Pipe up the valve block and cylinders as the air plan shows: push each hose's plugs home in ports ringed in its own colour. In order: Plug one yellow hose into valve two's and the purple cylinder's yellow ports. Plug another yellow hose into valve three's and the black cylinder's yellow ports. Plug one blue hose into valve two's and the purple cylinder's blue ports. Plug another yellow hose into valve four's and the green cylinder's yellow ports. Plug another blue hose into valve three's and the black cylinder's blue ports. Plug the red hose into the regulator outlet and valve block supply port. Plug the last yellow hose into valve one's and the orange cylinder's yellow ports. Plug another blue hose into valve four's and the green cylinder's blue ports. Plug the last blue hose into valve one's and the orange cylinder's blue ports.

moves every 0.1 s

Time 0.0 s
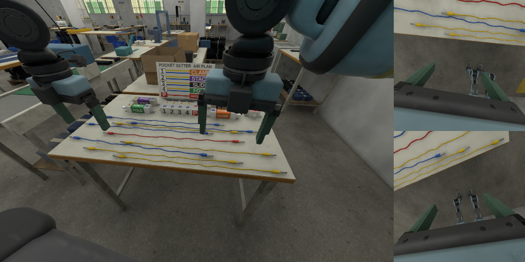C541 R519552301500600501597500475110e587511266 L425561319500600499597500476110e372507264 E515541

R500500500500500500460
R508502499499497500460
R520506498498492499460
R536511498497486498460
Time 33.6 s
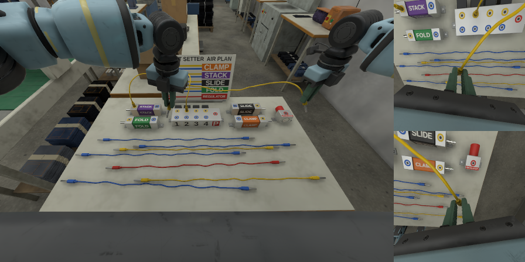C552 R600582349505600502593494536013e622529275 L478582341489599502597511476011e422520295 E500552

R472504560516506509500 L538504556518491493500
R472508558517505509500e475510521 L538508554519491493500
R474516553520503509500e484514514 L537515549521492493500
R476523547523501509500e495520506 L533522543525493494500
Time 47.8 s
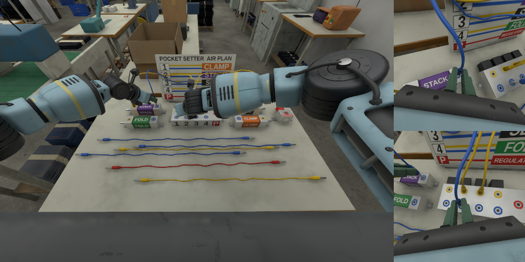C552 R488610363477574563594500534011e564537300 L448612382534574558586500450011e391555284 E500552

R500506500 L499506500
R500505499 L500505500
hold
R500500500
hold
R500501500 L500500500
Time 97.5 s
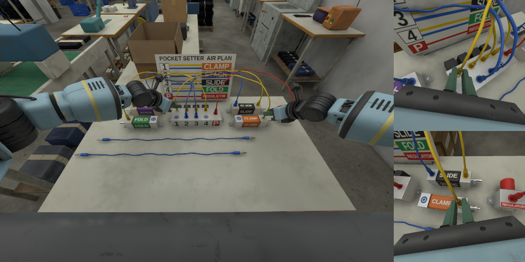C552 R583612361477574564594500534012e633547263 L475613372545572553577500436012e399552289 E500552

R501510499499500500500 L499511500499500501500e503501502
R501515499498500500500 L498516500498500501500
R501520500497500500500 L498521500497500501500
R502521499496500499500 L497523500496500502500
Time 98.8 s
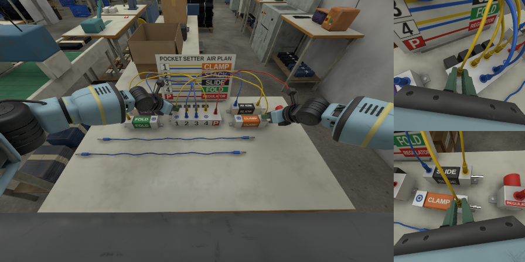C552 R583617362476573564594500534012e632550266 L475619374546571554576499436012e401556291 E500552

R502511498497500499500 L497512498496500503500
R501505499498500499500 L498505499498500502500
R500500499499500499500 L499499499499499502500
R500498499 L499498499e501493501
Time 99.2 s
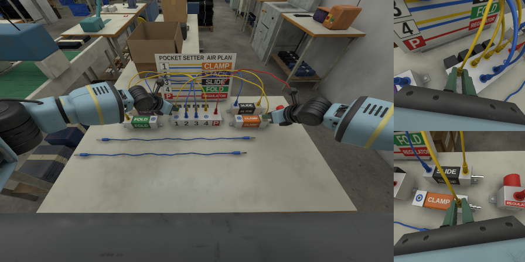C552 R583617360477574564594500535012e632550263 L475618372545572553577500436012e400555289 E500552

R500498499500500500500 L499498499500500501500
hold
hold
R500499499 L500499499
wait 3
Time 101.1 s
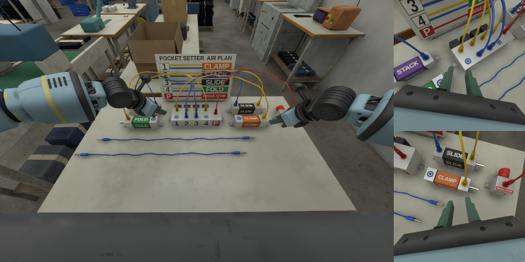C552 R583606343486586549586486549028e637543256 L460607355536582545572507430028e385544281 E500552

R488495474487487482500e491486516 L464495469490510521500e490475491
R485497476487488482500 L460497469489510522500e491480491
R482498478487488482500 L458498471489510522500e492484491
R481501480487488482500 L457501473489510522500e495485493
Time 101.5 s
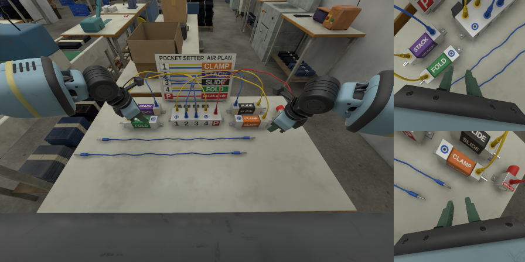C552 R576605332503595530570476568028e632537264 L443605342513595528557516419028e381535276 E500552

R480501483488488483500 L456502474489510522500
R479502484488488483500 L455502475489510523500
R479504485487488483500 L453503475489510523500
R478504488488488483500 L453503478490509522500
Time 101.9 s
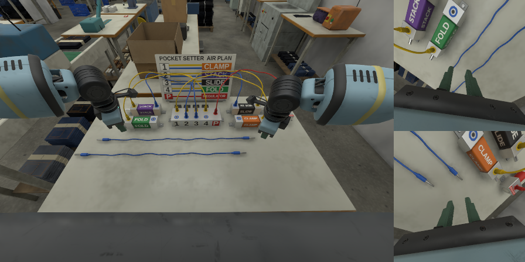C552 R567606326524596515549475583028e620534278 L423606331484598513538519409028e378531273 E500552

R477505488488488482500 L453504479490509522500e497494496
R477506489487488482500 L453505479489510522500e499492497
R478506491488488482500 L453506480489510522500e498496497
R477506492488488482500 L453507483490509522500e496508497
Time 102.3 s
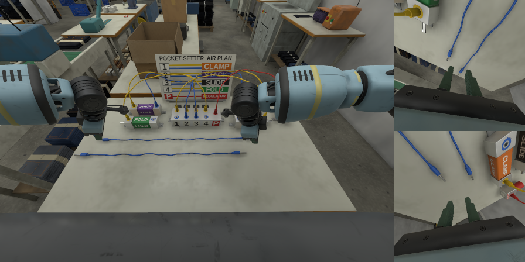C552 R557608321548588505526480595028e600532291 L403608323454589503519513403028e377528271 E500552

R478511492487488482500 L455511483490509522500e494515497
R478510495487487482500 L457511485491509521500e498508499
R479513495487487482500 L460513487491509520500e499509500
R482515497490490486500 L467517490493507515500e496518498
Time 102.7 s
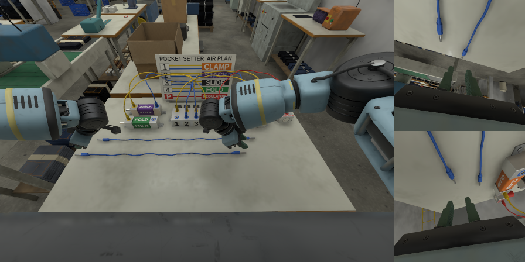C552 R548614319569572500505496600028e577538299 L385614317430572500503503400028e375534270 E500552

R486520497493493490500 L474523491495504510500
R491516498497496495500 L484520495
R495513499 L493516498
R499510500500500500500 L498511499e499510499
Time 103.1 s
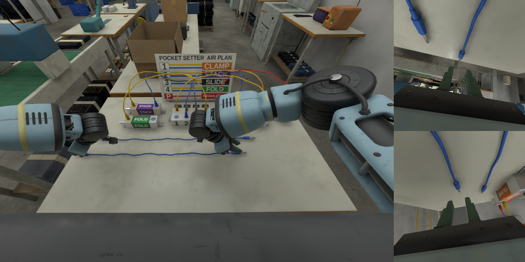C552 R544620318574567500500500600028e568544300 L378621314426567500500500400028e374540269 E500552

Le499506499
hold
hold
R500509500e495503498 L501508500e506500505
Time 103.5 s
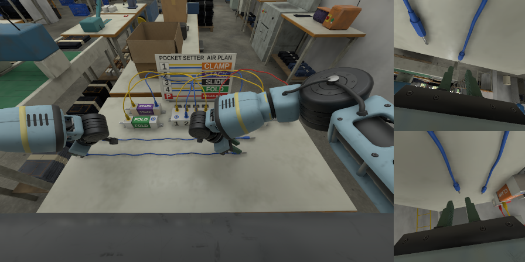C552 R544621318574567500500500600028e567545300 L378622314426567500501500400028e374541269 E500552

R500518501 L501517501500499500500e507508506
R499522501500499500500 L500521502e505517504
R500523500 L499522500499499500500e503518503
R499513500 L500513500
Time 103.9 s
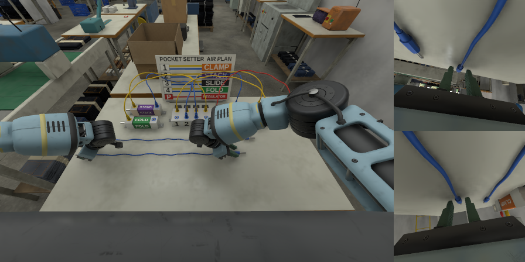C552 R544631319574567501499500600028e564551300 L379632315426567498502499400028e376548272 E500552

R500507500 L501507500
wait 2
R500501500
hold
R500501500500500500472 L500500500500500500472
L500500500
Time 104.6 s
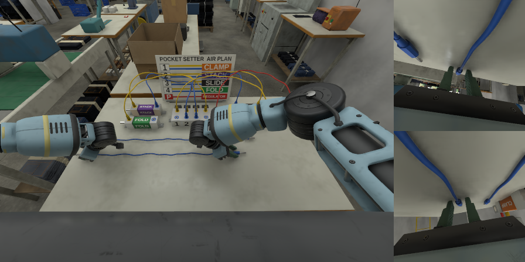C552 R544632319574567501499500600027e564552300 L379633315426567498502500400027e376549272 E500552

hold
hold
R500499500 L500498500
R500488500 L500487500500499500500
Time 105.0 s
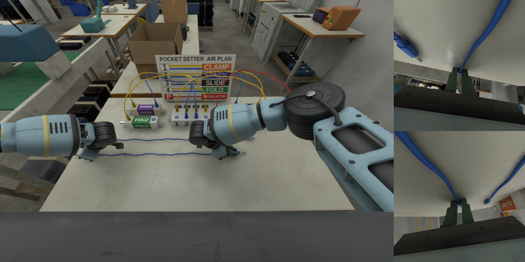C552 R544632319574567501499500600012e564552300 L379633315426567498502500400011e376549272 E500552

R501474500500503501500 L500474500501497499500
R500460499503511504500e513473501 L500460499504489497500
R499452499506520506500e513461500 L501452498506481494500
R498449502508524508500e514457498 L502449501507477492500
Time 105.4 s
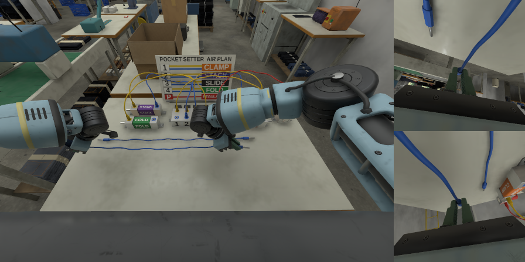C552 R544617319570571493515495599012e569541300 L379617315430571491518505402011e372542268 E500552

R498451503508524508500e514457495 L502451503507477491500
R498452507508524509500e515461493 L502452507508477491500
R497456511508523510500 L503456510509478491500
R497460515509522510500 L503460514509479490500
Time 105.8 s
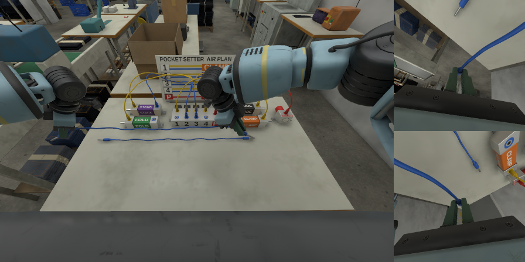C552 R542596322554582480550488586012e576525297 L380596318446582479551512415011e370535265 E500552

R497465518510522510500 L504464518509479489500
R494473522511521511500 L509472521510480488500
R491481525512520512500 L516480524512481487500e506490506
R486490528513519513500 L529490528513483487500
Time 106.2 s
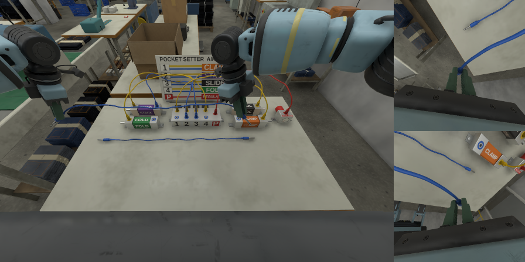C552 R540583331532593480576487563012e582520295 L384584327469593480576511437011e372531266 E500552

R481497531515518513500 L541497530513485487500
R477501532515516512500 L552501531514487487500
R475501532515513512500 L558501530515489487500
R474501530516510512500 L560500528515492487500e512500513
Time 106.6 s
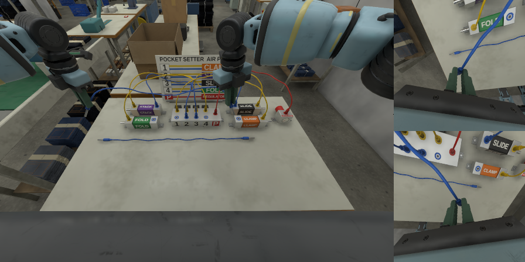C552 R530583345511599496591492540012e581522295 L406583340491599496589507456011e377532273 E500552

R474501528516508511500 L560500527515494487500
R473503526517506511500 L561502526516496488500
R474508525519505511500 L559508524517498488500
R477515524521503510500 L555516523520500488500e503512504
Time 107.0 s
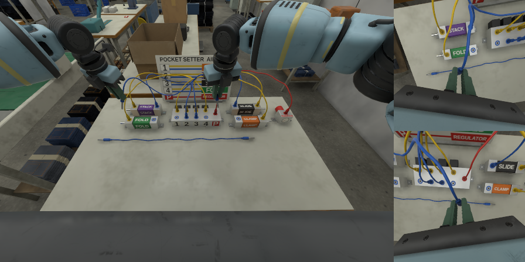C552 R519584357495598521596498529012e581524296 L432585352508598519593499463011e382534278 E500552

R480522520523501510500 L547523520523503488500
R486529514525498509500 L532530514524506488500
R492532508524496508500e518514498 L516534508524508490500
R495531503520495506500e514516499 L506532503520508493500
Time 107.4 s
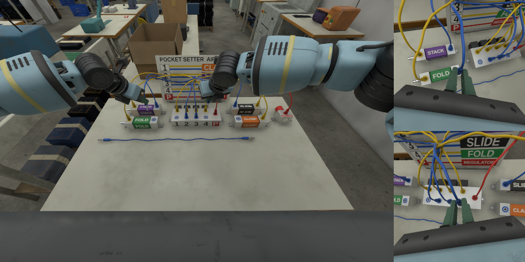C552 R513595364483583553596501530012e586529296 L446597358526583549590497456011e379544275 E500552

R497529501515495504500e510520500 L503530501515507495500
R499524500508497502500 L501525501509504497500
R500518500 L500520500
R500510500 L499511499
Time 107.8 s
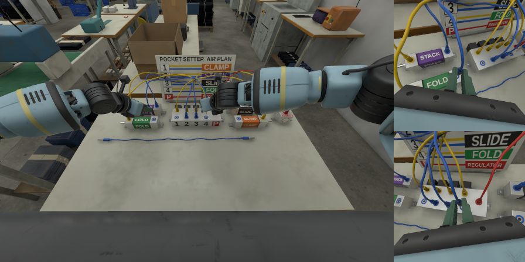C552 R512606364477574563594500534012e588536296 L447607359534574558587499450011e376551272 E500552

hold
hold
hold
R501505500 L501506501501500501500
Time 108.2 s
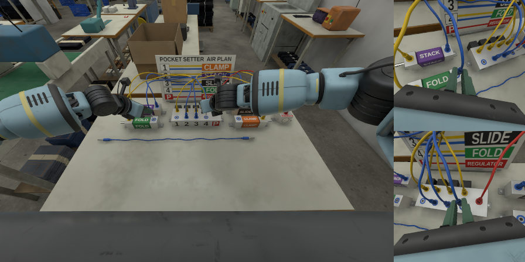C552 R512607364477574563594500534012e588537296 L447608358534574558587499450011e376551272 E500552

R501510500 L501511501
R501511500501500500500 L501512501
R500509499 L500509501
R500508499 L500508500
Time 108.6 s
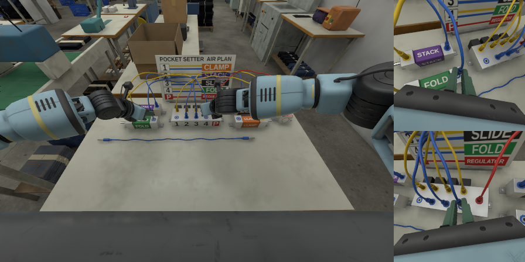C552 R512611364477574563594500534012e588540296 L448613359533574559587501450011e377554272 E500552

R500506500 L500507500
hold
R500501500
hold
hold
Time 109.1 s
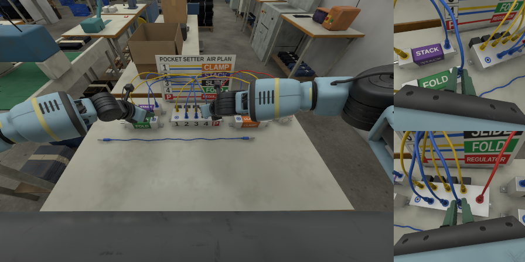C552 R512612364477574563594500534012e588541297 L448615359533574559587501450011e377555273 E500552

R500506500499500500500 L499505500e501499501
R500511500 L499511500
R501514500499500499500 L499514500498500501500
R501518500498500499500e495506502 L498520500
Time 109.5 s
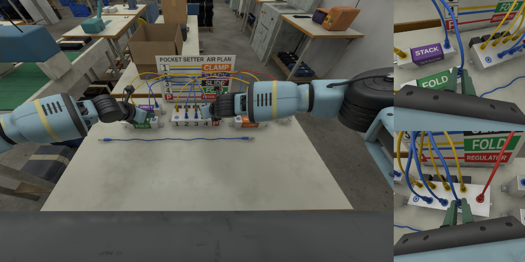C552 R512615365477574563594500534012e587543298 L448616360534573559587501450011e378555274 E500552

R502519500497500499500 L497524499496500501500
R502522500496500499500 L497524499496499502500
R502526500 L497528499495499503500
R502524501495501499500 L496531499494499503500
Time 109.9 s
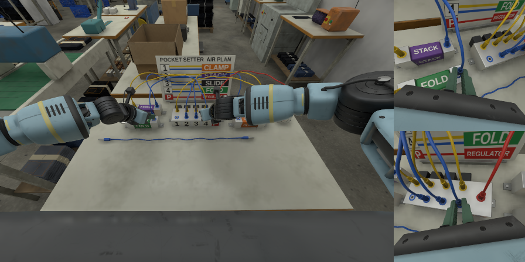C552 R512618365477574563594500534012e586545299 L447618360534573560587500450012e378557274 E500552

L496531499
hold
hold
hold
